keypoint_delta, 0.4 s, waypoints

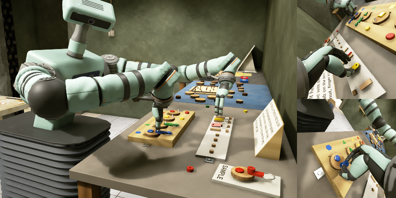R 31 278 766, 0 100 0, 5 0 100, 6, tips 14 25 91, 15 51 91, 5 36 59. L 276 268 932, 0 100 1, 36 -1 93, 24, tips 13 -21 105, 20 -58 106, 6 -57 105. Base. Camera 1118, 0 23 97, 100 -1 0

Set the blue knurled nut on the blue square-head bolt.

R501507500500500505499500496t500501499i500499500m500500500 L500500500502500504498500496t500500500i500500500m500500500 B500500500
